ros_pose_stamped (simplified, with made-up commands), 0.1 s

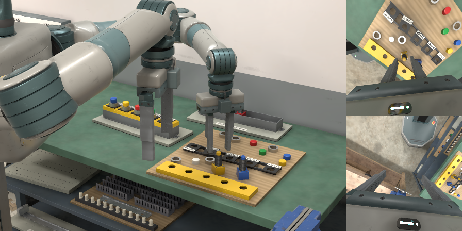R 495 -166 311, 0 0 -100, 0 100 0, 128. L 546 282 94, 0 0 -100, 85 52 0, 44. Base. Camera 807 -1221 820, -24 89 -38, 97 25 0
right_pose: {position: {x: 0.4949, y: -0.1663, z: 0.3113}, orientation: {x: 0.000, y: -1.000, z: 0.000, w: 0.001}}
right_gripper: {position: 0.1280}
left_pose: {position: {x: 0.5462, y: 0.2819, z: 0.0942}, orientation: {x: -0.488, y: -0.873, z: 0.002, w: 0.000}}
left_gripper: {position: 0.0444}
base: {forward: 0.0000, left: 0.0000, turn_left: 0.000}

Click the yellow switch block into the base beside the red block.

right_pose: {position: {x: 0.4948, y: -0.1660, z: 0.3113}, orientation: {x: 0.000, y: -1.000, z: 0.000, w: 0.001}}
left_pose: {position: {x: 0.5462, y: 0.2819, z: 0.0612}, orientation: {x: -0.488, y: -0.873, z: 0.002, w: 0.000}}
base: {forward: 0.0000, left: -0.0001, turn_left: 0.000}
